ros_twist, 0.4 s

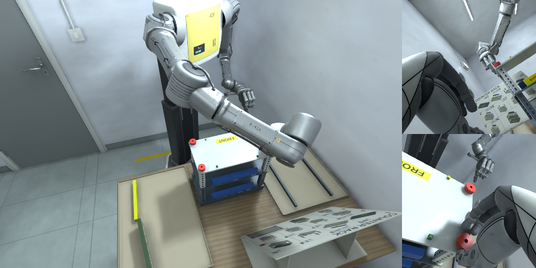R 646 -195 276, 0 1 -100, -71 70 1, 33, tips 15 27 134, 26 75 135, 7 76 135, -11 44 69. L 370 81 163, 75 -52 -42, -34 24 -91, 19, tips 12 -8 134, 22 -42 120, 5 -43 116, -11 -41 115. Base. Camera 825 -733 871, -50 50 -71, 72 70 -2

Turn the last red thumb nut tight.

right_twist: {linear: {x: 0.000, y: 0.003, z: -0.001}, angular: {x: 0.01, y: -0.01, z: 1.87}}
right_gripper: {position: 0.033}
right_thumb: {thumb_x: 0.000, thumb_y: 0.000, thumb_z: 0.000}
right_index: {index_x: 0.000, index_y: 0.000, index_z: 0.000}
right_middle: {middle_x: 0.000, middle_y: 0.000, middle_z: 0.000}
right_ring: {ring_x: 0.000, ring_y: -0.003, ring_z: 0.004}
left_twist: {linear: {x: 0.000, y: 0.002, z: 0.000}, angular: {x: 0.00, y: 0.00, z: 0.00}}
left_gripper: {position: 0.019}
left_thumb: {thumb_x: 0.000, thumb_y: 0.000, thumb_z: 0.000}
left_index: {index_x: 0.000, index_y: 0.000, index_z: 0.000}
left_middle: {middle_x: 0.000, middle_y: 0.000, middle_z: 0.000}
left_ring: {ring_x: 0.000, ring_y: 0.000, ring_z: 0.000}
cmd_vel: {linear: {x: 0.000, y: 0.000}, angular: {z: 0.000}}
